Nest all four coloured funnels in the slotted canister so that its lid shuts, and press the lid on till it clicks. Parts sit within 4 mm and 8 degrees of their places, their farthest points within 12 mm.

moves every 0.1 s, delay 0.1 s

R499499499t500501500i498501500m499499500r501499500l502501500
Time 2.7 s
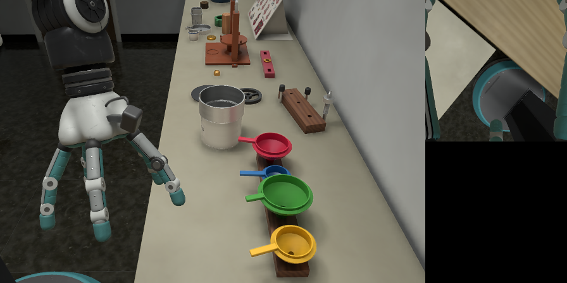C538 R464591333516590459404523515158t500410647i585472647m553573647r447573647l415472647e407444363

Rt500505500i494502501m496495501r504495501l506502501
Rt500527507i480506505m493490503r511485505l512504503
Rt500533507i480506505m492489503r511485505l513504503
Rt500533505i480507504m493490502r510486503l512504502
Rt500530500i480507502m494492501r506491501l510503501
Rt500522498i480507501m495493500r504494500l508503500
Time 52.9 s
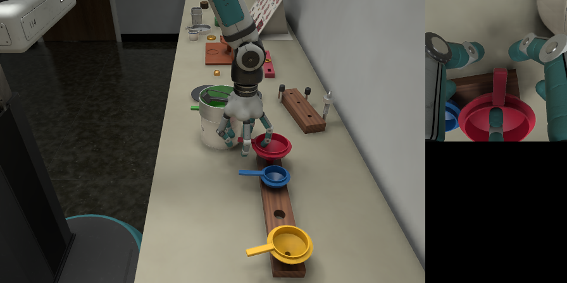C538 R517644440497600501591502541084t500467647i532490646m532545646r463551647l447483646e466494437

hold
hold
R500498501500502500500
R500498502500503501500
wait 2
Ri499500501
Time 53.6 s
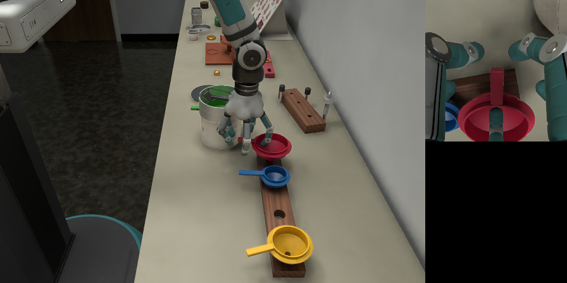C538 R517644440496600501592503538084t500467647i531490646m532545646r463551647l447483646e466494438

hold
Rt500510500i491503501r507490500
Rt500515501i492503501r510486500
Rt500515500i492503501r510487500
Ri490503499r507491499
Rr504494499
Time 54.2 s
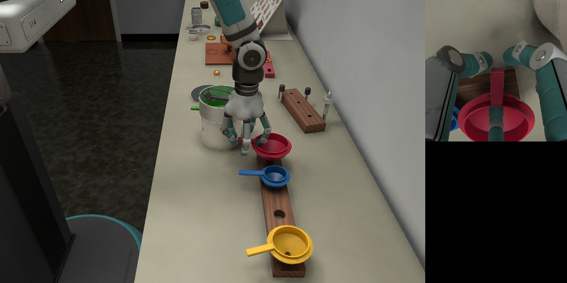C538 R517644440496600501592503538066t500480647i524492648m532545646r471540647l447483646e466494438

Rr505492499
Ri494502498r506490499
Rt500501499i491503497r508488499
Rt500502498i488505495r508487498
Rt500503498i486507494r509487497
Rt500505498i485509492r509487495
Rt500506498i484511490r509488496
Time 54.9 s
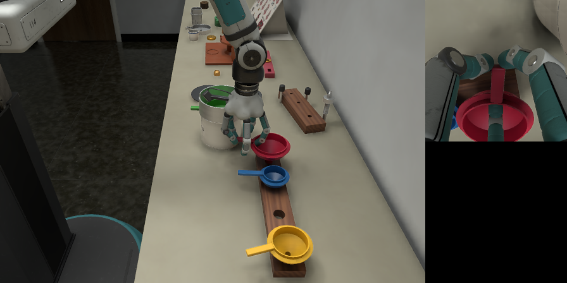C538 R517644440496600501592503538061t500483647i518492648m532545646r474535648l447483646e466494438

hold
R500498499
R500490499500501499500
R499480499
R499470499500500499500
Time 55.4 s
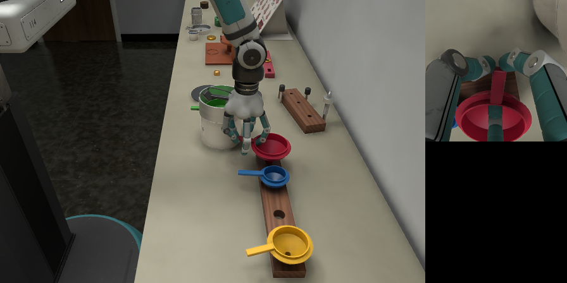C538 R517643440497600501592503538061t500485646i517496647m532545646r472537648l447483646e466493438

R498464499500499499500
R495456502499498499500
R492449506499496500500
R487447512500495501500
R481451517500494501500
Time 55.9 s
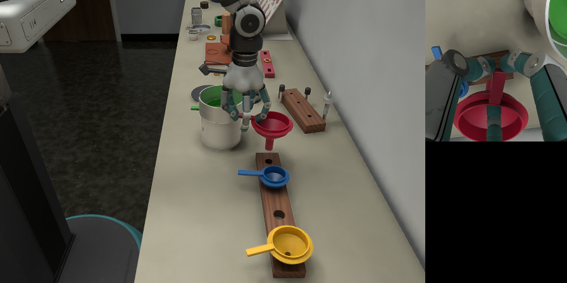C538 R516622442498600500591502541061t500486646i517496647m532545646r470536648l447483646e458476439

R473459524499493501500
R468467530499493501500
R463477534500494501500
R461486536500494501500
R461494536500495501500
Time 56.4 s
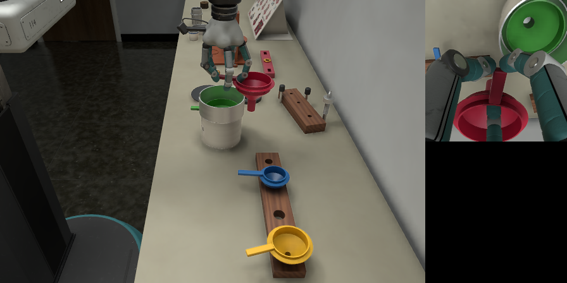C538 R501603456497600499586503551061t500486646i517496647m532545646r470536648l447483646e442458446

R464499534500497501500
R471501526500498501500
R481501517
R490501507
R496500501501500500500
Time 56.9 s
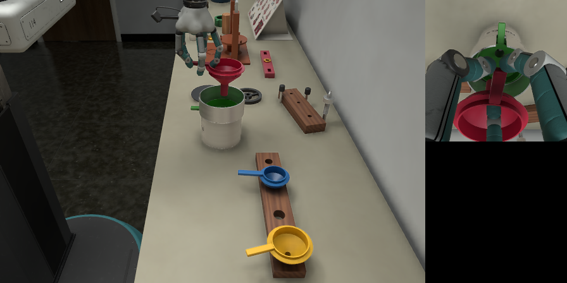C538 R485602472496600497583505556061t500486646i517496647m532545646r470536648l447483646e435454454

hold
hold
R499508499501499499500
R498519499501498499500
R497529498501496499500
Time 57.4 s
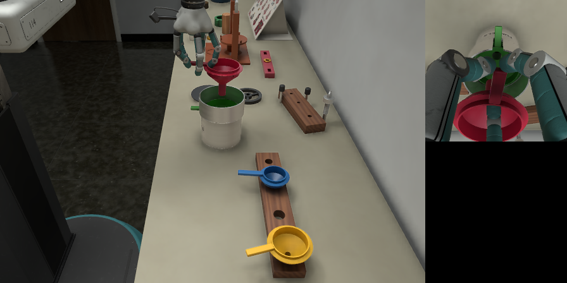C538 R484602472496600498583504556061t500486646i517496647m532545646r470536648l447483646e435454454

R498533498501495498500
R497535498501495498500
R497535499501495498500
R498533499
R499530499
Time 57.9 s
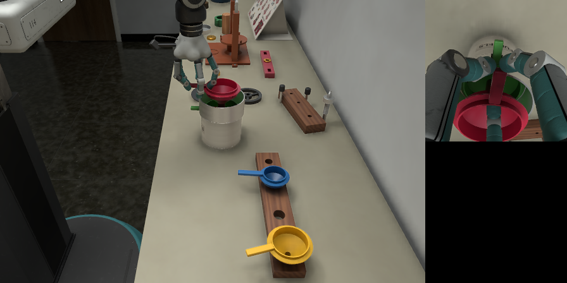C538 R484621472499600500577501563061t500486646i517496647m532545646r470536648l447483646e446465458

R499525499
R499520499
R499514499
R499510499
hold
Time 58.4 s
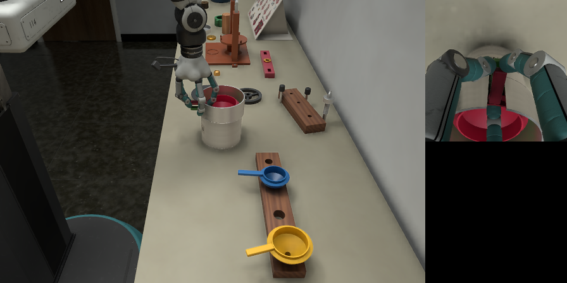C538 R484634472499600500577501564061t500486646i517496647m532545646r470536648l447483646e453475460

hold
hold
R499499499
Rt500489500i509497500r493510500
Rt500489497i508497499r488516500
Rt500489497r488516500
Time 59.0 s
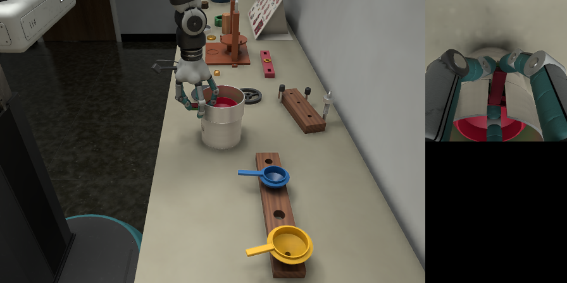C538 R484636472499600500577501564062t500484646i517496647m532545646r470537648l447483646e453476460

Rt500493500i508497500r490516498
Rt500497502i503498500r498507498
Rt500500503r502502499
Ri499499500
Rt500501501r502498500
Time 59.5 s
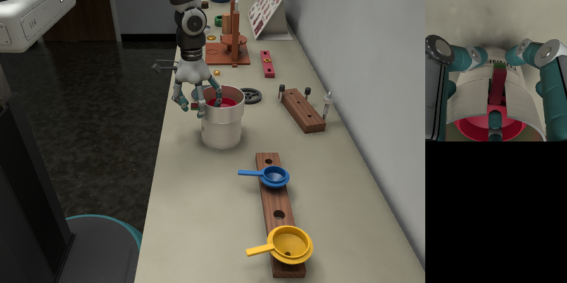C538 R484636472499600500577501564084t500473646i526492646m532545646r459555647l447483646e453476460

hold
hold
R499489499r501499500
R499477499
R499466497
R500464493
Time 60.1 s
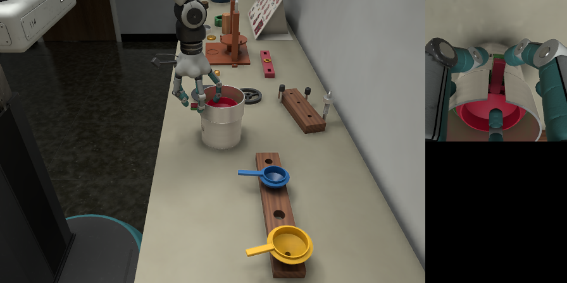C538 R484629472499600500577500564082t500474647i525492646m532545646r461553647l447483646e451473460

R504472483
R507484472500499500500
R510493459
R512498450500499501500
R513500446
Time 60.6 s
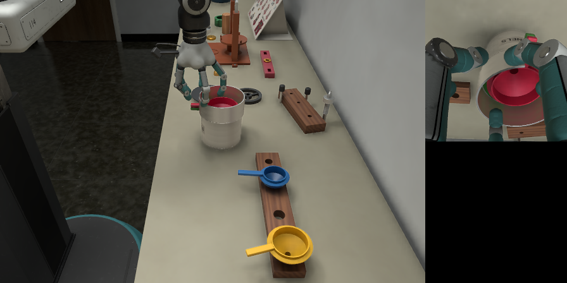C538 R487619458499600500576500565082t500474647i525492646m532545646r461553647l447483646e446464450

R514500445500499500500
R514500446
R514501446499499500500
R514501446499498500500
R513502446
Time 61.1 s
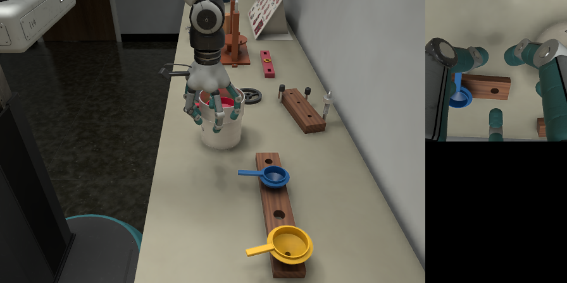C538 R495620429498600501575501566082t500474646i525492646m532545646r461553647l447483646e450466433

R513502446500498499500
R514502446500498500500
R514503446499498500500
R514504446499498500500
R513505446499498500500
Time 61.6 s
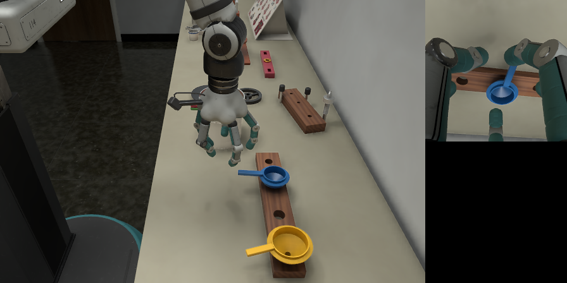C538 R503622401498600501572501569082t500474647i525492646m532545646r461553647l447483646e452471416

R514506447500497500500
R514508447500497500500
R513509448499497500500
R513512448499497500500
R513515450500497499500
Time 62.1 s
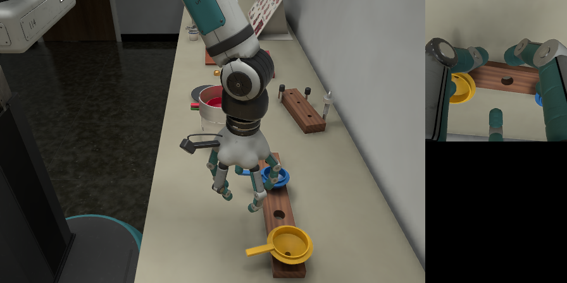C538 R511626372497600501569501573082t500474646i525492646m532545646r461553647l447483646e454483401

R512520455500496499500
R510524462499496500500
R506524476499497500500
R502519489499498500500
R500510497
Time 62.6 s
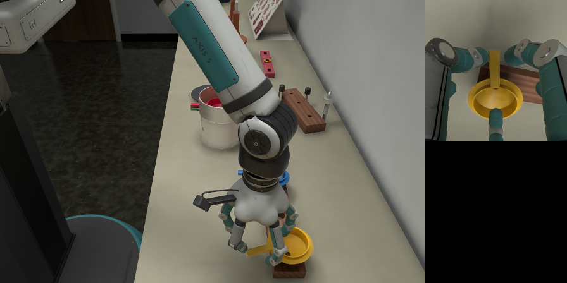C538 R516638353497600501564501577082t500474647i525492646m532544646r461553647l447483646e456502390

hold
R499499501500500499500
hold
hold
hold
hold
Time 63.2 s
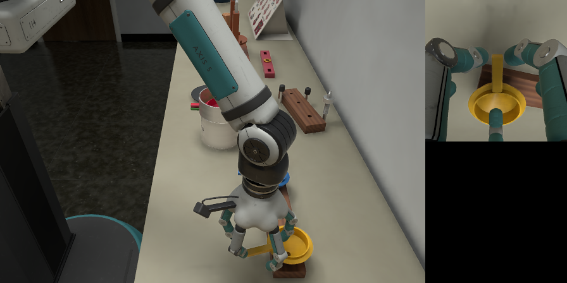C538 R516640352498600501563501577082t500474647i525492646m532544646r461553647l447483646e456505389

hold
R500498502
hold
R499499501
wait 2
R498507500
R498515500
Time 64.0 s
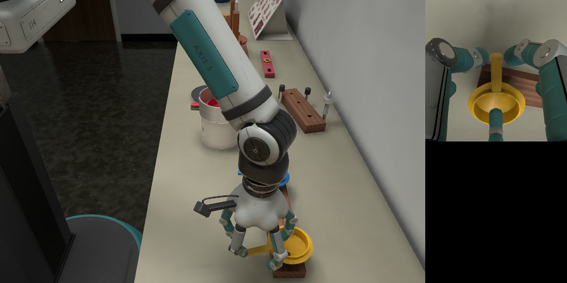C538 R516640352498600501563501577082t500474647i525492646m532545646r461553647l447483646e456505389

R498519501
R499516501
R499509501
hold
hold
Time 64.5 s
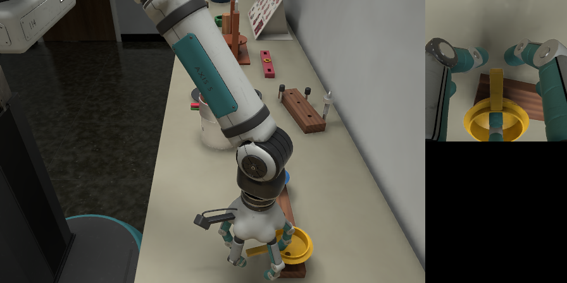C538 R516648352498600501563501577082t500474647i525492646m532545646r461553647l447483646e457511389

hold
Rt500510500i492503500r509489499
Rr509489499
Ri492502500r507490500
Ri495501500r504494500
Rt500502499i494502499r505492500
